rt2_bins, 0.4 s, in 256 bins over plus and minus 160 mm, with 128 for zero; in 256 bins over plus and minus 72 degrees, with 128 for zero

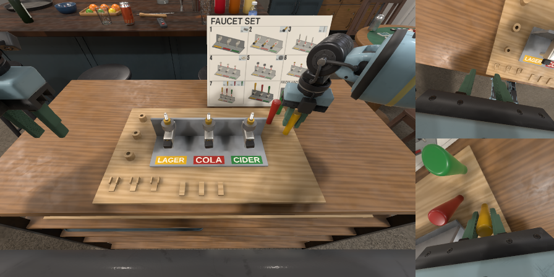R 552 -264 63, 0 0 -100, -26 -97 0, 25. L 404 316 191, 0 0 -100, 0 -100 0, 40. Base. Head 0 51. Camera 185 0 437, 63 0 -78, 0 -100 0

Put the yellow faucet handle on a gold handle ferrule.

0 128 130 145 128 128 129 255 128 128 128 128 128 128 163 128 128 128 128 128
